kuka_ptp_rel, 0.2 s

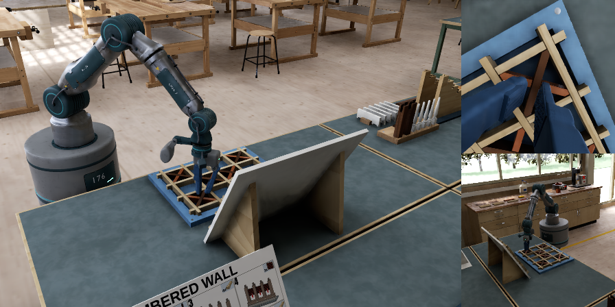R joints -10 43 96 -10 42 -96, 611 70 52, 1 -11 -99, -92 -38 3, 16. Torso joints 170. Base. Camera 1369 -839 825, -50 72 -47, 82 57 0

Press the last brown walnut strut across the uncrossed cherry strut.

PTP_REL {A1 1.90, A2 0.42, A3 -0.86, A4 6.80, A5 -0.17, A6 -7.00}
